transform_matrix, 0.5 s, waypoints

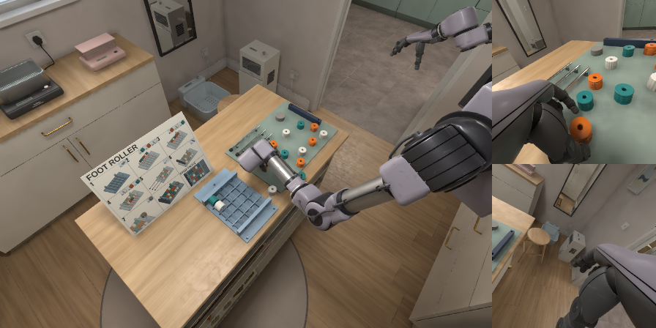R 487 -386 1201, 0 0 -100, 100 0 0, 96, tips 15 -12 123, 26 105 124, 5 106 125, -16 106 122, -40 102 103. L 519 273 887, -15 -35 -93, -97 25 6, 33, tips 15 -13 125, 23 -80 126, 5 -43 74, -11 -41 66, -27 -38 59. Base. Camera -32 679 1837, 50 -29 -81, -50 -86 0
right matrix: 0.000 1.000 0.000 0.487 1.000 0.000 -0.001 -0.386 -0.001 0.000 -1.000 1.201; gripper: 0.096; thumb: 0.015 -0.012 0.123; index: 0.026 0.105 0.124; middle: 0.005 0.106 0.125; ring: -0.016 0.106 0.122; little: -0.040 0.102 0.103
left matrix: -0.215 -0.966 -0.146 0.519 -0.902 0.254 -0.350 0.273 0.375 0.056 -0.926 0.887; gripper: 0.033; thumb: 0.015 -0.013 0.125; index: 0.023 -0.080 0.126; middle: 0.005 -0.043 0.074; ring: -0.011 -0.041 0.066; little: -0.027 -0.038 0.059
base: 0.000 0.000 0.000

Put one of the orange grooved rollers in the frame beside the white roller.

right matrix: 0.000 1.000 0.000 0.487 1.000 0.000 0.000 -0.386 0.000 0.000 -1.000 1.201
left matrix: -0.215 -0.966 -0.144 0.519 -0.903 0.253 -0.348 0.274 0.373 0.055 -0.926 0.881; gripper: 0.025; thumb: 0.015 -0.020 0.125; index: 0.022 -0.073 0.126; ring: -0.011 -0.040 0.065
